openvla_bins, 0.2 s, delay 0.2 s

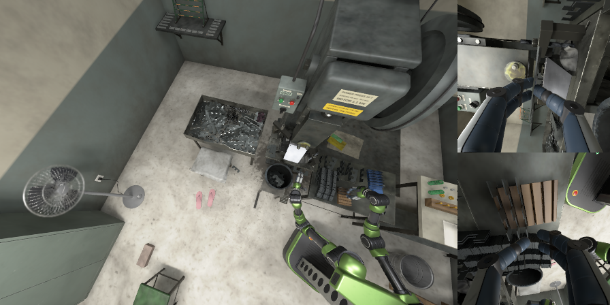R 965 335 1225, -13 39 91, -23 88 -41, 12, tips 0 -15 145, 12 14 147, -12 14 146. L 609 180 1304, 37 -90 24, 9 29 95, 0, tips 0 6 144, 12 -6 146, -12 -7 146. Base. Camera 2167, -9 -33 -94

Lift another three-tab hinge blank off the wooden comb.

129 131 135 128 128 128 23 128 128 128 128 128 128 128 128 128 131 87 144 110 123 130 0 128 128 128 128 128 128 128 128 128 128 128 128
